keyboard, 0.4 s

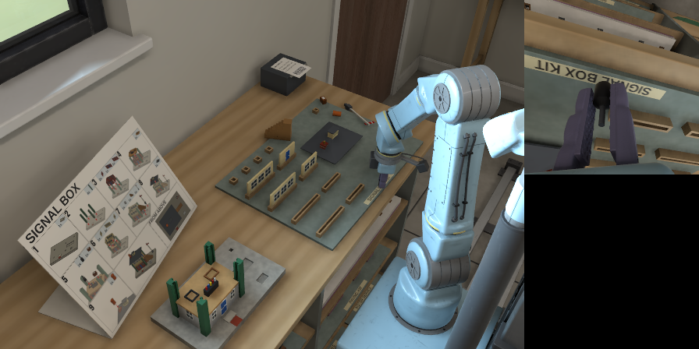R 317 1015 1067, 0 100 0, -12 0 -99, 14. Base. Camera 1062, 0 68 73, 100 0 0

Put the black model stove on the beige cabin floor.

> a66 r27 s54 e1 x6
